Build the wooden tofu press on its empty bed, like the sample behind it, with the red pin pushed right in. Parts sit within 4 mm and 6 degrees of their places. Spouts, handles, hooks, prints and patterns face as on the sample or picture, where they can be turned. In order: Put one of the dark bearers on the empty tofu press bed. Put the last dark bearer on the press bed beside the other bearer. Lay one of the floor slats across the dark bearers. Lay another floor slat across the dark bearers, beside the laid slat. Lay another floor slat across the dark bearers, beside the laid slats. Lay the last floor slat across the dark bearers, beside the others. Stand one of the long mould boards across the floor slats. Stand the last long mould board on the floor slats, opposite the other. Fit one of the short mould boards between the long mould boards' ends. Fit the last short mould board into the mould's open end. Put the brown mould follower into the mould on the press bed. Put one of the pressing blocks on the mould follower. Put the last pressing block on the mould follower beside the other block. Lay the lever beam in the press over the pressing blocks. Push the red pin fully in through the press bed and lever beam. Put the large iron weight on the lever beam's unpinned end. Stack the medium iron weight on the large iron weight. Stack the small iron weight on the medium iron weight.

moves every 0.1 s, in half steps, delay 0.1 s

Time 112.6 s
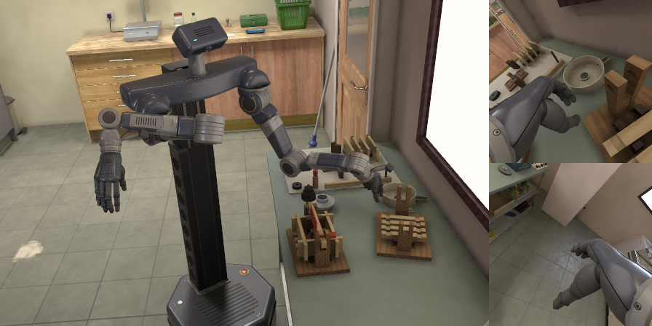C528 R393689557500600500500500400096t515488623i521606624m504606625r487607622l472604602e462651588 L613761650522597492459501409025t515473625i523433626m506433625r490459562l478460556e535733676

L491490606505524507500r500500502l500500502
L501490606503524506500r500500502
L509490605503524506500l501500501
L519488606505524507500l501500501
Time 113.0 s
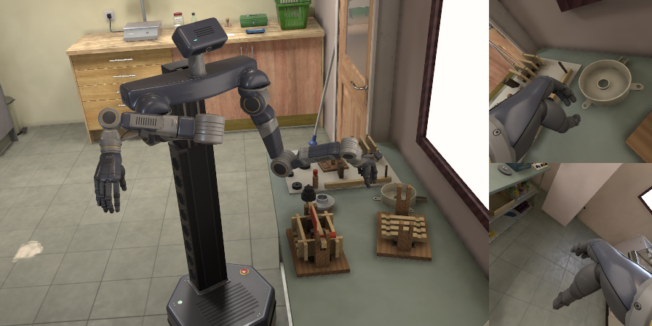C528 R393689557500600500500500400096t515488623i521606624m504606625r487607622l472604602e462651589 L612759674515598491442501418025t515473624i523433626m506433625r490460565l478460558e525740688

L523488604505526507500r500500501
L527488603503526506500
L531488601504526504500l500501501
L533488599506526505500
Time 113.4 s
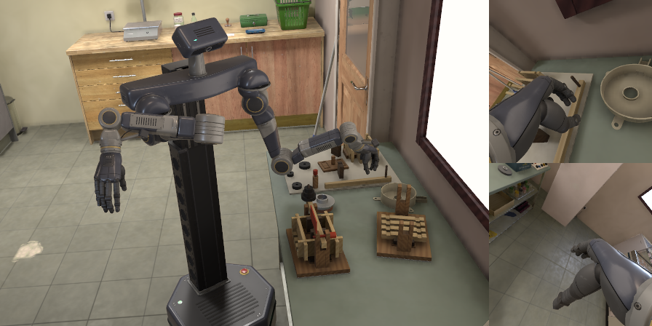C528 R393689557500600500500500400096t515488623i521606624m504606625r487607622l472604602e462651589 L618756696508599492428500431025t515473625i523433626m506433625r490460566l479460559e524741694

L533486601506526505500
L533488601504526502500e533482539
L531488601504526502500
L529490603504526502500
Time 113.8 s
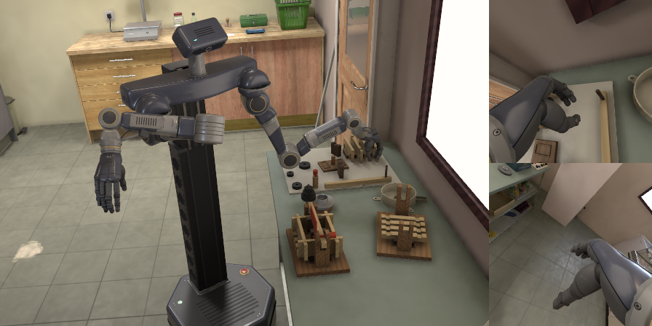C528 R393689557500600500500500400096t515488623i521606624m504606625r487607622l472604602e462651589 L626754719504600494415500447025t515473625i523433626m506433625r490460566l478461560e531738701

L527490601504528502500
L523492602504528500500
L521494604504526500500
L517496604504526500500
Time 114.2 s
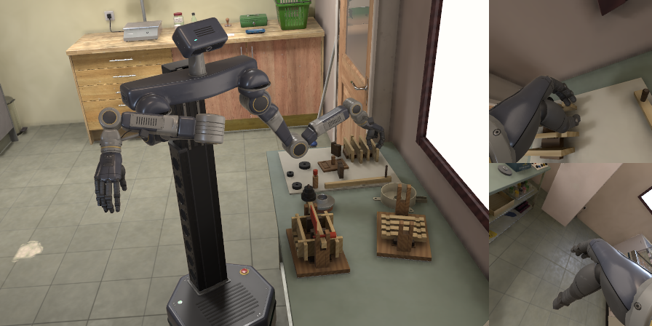C528 R393689557500600500500500400096t515488623i521606624m504606625r487607622l472604602e463651589 L633753742500600496406499466025t515473625i523433626m506433625r490460566l478461560e539731711

L515496604504528498500
L511498603504528498500
L510502595504526498500
L506512569504520498500
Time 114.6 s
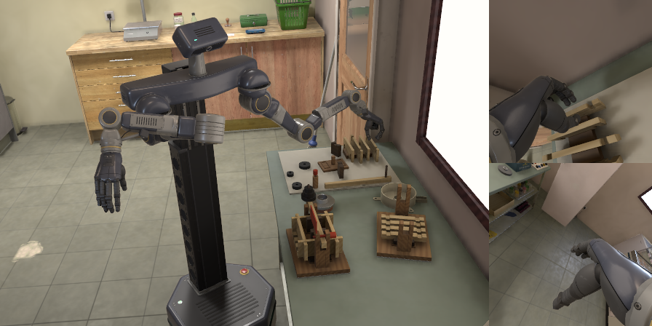C528 R393689557500600500500500400096t515488623i521606624m504606625r487607622l472604602e463651589 L637753765500600498401499486025t515473624i523433626m506433625r490460566l478461560e546720724

L500522540504512498500
L498516518
hold
L498498500500500500500
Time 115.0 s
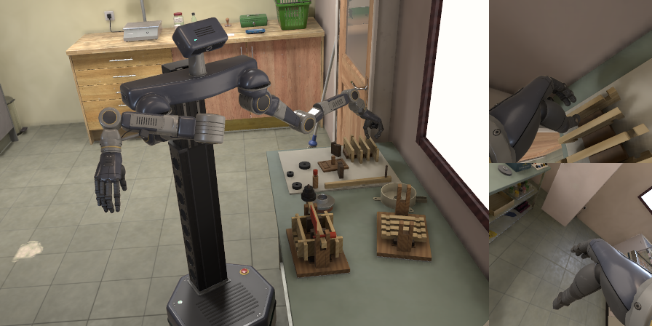C528 R393689557500600500500500400096t515488623i521606624m504606625r487607622l472604602e462651588 L638756773500600500400500494025t515473624i523433626m506433625r490460566l478461560e549713730

hold
hold
hold
hold
L498498498
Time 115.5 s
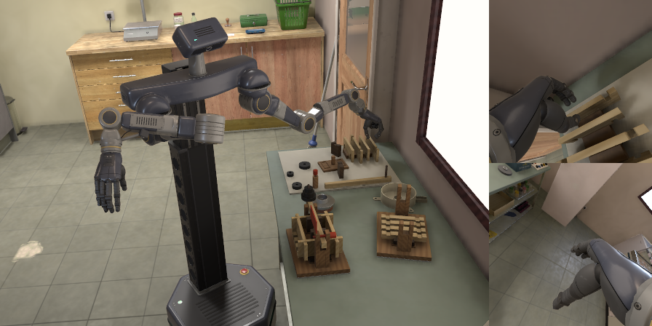C528 R393689557500600500500500400096t515488623i521606624m504606625r487607622l472604602e463651589 L638756773500600500400500494025t515473625i523433626m506433625r490460566l478461560e549713730

hold
hold
hold
L496508500t500499500i501501500
L496516500
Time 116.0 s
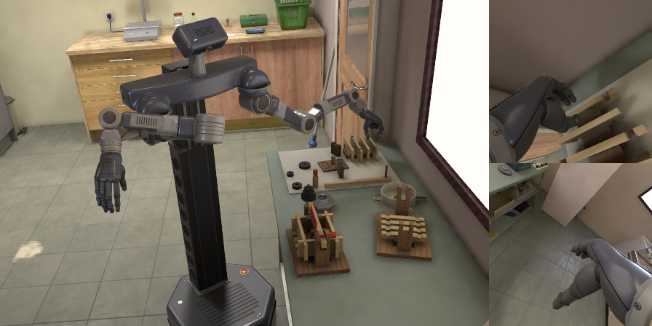C528 R393689557500600500500500400096t515488623i521606624m504606625r487607622l472604602e463651589 L638756772500600500400500494025t515473625i523433626m506433625r490460566l478461560e549713730

L498522500
L498522502
L498520502
L498516502
